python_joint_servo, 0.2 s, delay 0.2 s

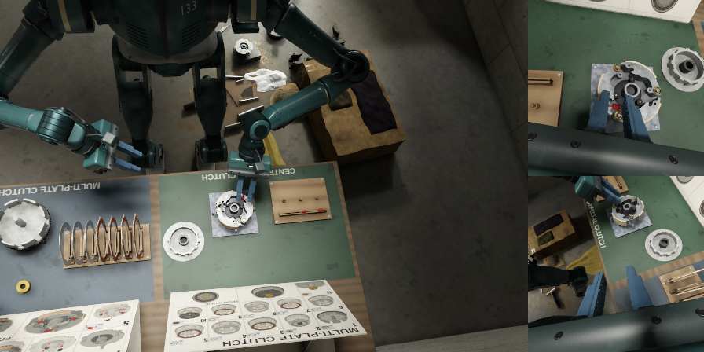R joints 52 45 -40 118 -89 81 -22, 420 -94 1025, 10 66 -75, 99 -14 1, 29. L joints 67 56 -86 123 -145 64 66, 489 178 895, 63 -14 -77, -20 -98 1, 19. Torso joints 390. Base. Camera 870 35 2036, -35 17 -92, 13 98 13
right.servo_j([0.908, 0.794, -0.692, 2.058, -1.552, 1.410, -0.386])
right.gripper.move(0.029)
left.servo_j([1.162, 0.974, -1.494, 2.141, -2.530, 1.112, 1.157])
left.gripper.move(0.019)
torso.move(0.390)
base.move(0.000, 0.000, 0.000)

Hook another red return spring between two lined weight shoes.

right.servo_j([0.908, 0.794, -0.691, 2.058, -1.551, 1.411, -0.387])
left.servo_j([1.210, 1.149, -1.478, 2.124, -2.425, 1.025, 1.075])
left.gripper.move(0.022)
